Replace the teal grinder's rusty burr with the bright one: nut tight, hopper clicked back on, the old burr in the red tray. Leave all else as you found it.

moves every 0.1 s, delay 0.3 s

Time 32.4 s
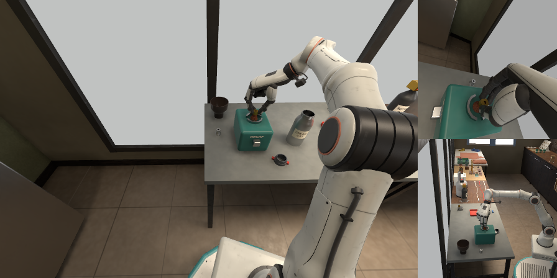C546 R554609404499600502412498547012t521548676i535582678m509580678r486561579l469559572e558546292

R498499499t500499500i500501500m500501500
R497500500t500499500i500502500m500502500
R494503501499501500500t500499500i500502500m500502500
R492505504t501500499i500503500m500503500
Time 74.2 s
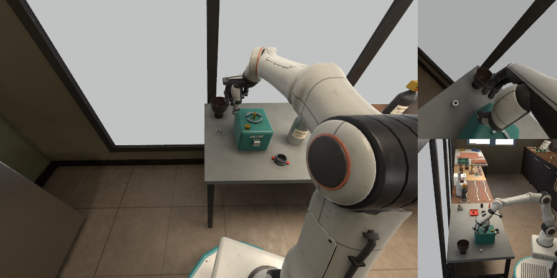C546 R525613414500600504475496597044t521534677i534599678m509600677r486557594l470555585e543538278

R493534499500497501500
R498526499
R500518498
R501509499501500501500
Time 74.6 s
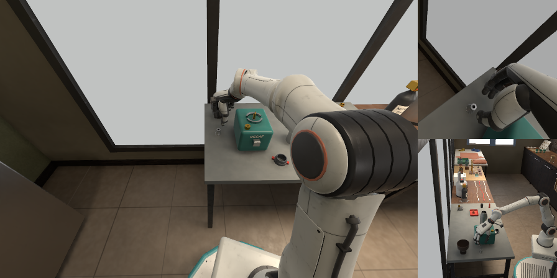C546 R513630413500600503466497594044t521534677i534599678m509600677r486557594l470555585e540540283

R501503499
hold
hold
hold
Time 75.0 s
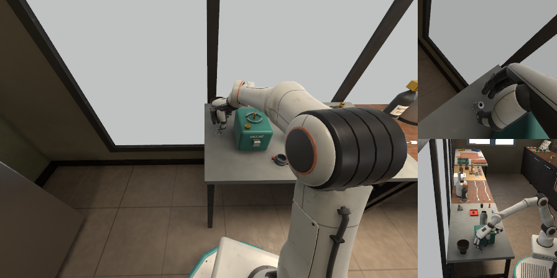C546 R512639413499600503465496593044t521534677i534599678m509600677r486557594l470555585e540541286

hold
hold
R501498499
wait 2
R501499499
hold
R501505500t500505500i500494500m500495500
R502515503t500511500i500489500m500490500
R502522503t500511500i500488500m500489500
R501519501t500511500i500487500m500489500
